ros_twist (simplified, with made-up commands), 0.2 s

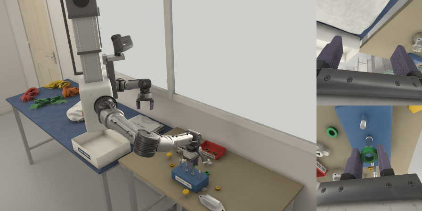R 451 -439 134, 0 0 -100, -87 -49 0, 30. L 326 220 190, -14 -32 -94, 79 -61 9, 94. Base. Camera -3 -1705 1173, 19 87 -45, 97 -25 -6

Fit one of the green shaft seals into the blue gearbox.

right_twist: {linear: {x: -0.001, y: 0.000, z: -0.005}, angular: {x: 0.00, y: 0.00, z: 0.00}}
right_gripper: {position: 0.020}
left_twist: {linear: {x: 0.000, y: 0.000, z: 0.000}, angular: {x: 0.00, y: 0.00, z: 0.00}}
left_gripper: {position: 0.094}
cmd_vel: {linear: {x: 0.000, y: 0.000}, angular: {z: 0.00}}
